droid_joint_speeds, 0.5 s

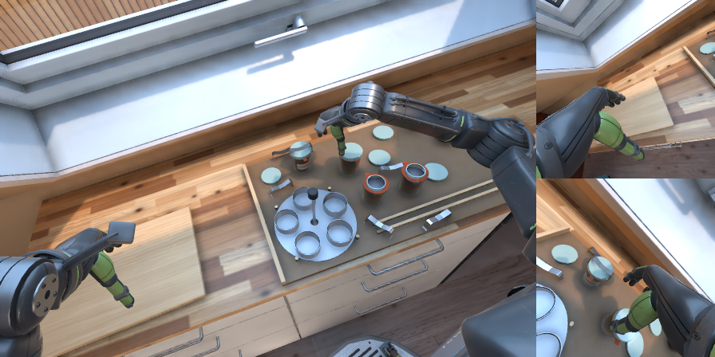R joints 79 43 -63 94 52 -87 49, 591 -233 146, 1 -3 -100, 99 -11 1, 82, tips 15 -2 124, 24 95 125, 6 95 125, -10 40 66, -22 39 60. L joints 106 67 -66 104 83 -96 35, 463 337 306, 0 0 -100, -100 0 0, 96, tips 15 12 123, 21 -106 124, 4 -106 125, -13 -107 122, -28 -104 102. Torso joints 435. Base. Camera 149 156 720, 60 -23 -77, -53 -84 -16

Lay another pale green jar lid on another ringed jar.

[0.15, -0.57, -0.10, -0.71, 0.16, 0.34, -0.57, 0.14, 0.000, 0.000, 0.000, 0.000, 0.000, 0.000, 0.000, 0.000, 0.000, 0.000, 0.000, 0.000, 0.000, 0.000, 0.000, 0.01, 0.00, 0.00, -0.01, 0.00, -0.01, 0.00, 0.00, 0.000, 0.000, 0.000, 0.000, 0.000, 0.000, 0.000, 0.000, 0.000, 0.000, 0.000, 0.000, 0.000, 0.000, 0.000, -0.004, 0.000, 0.000, 0.000]
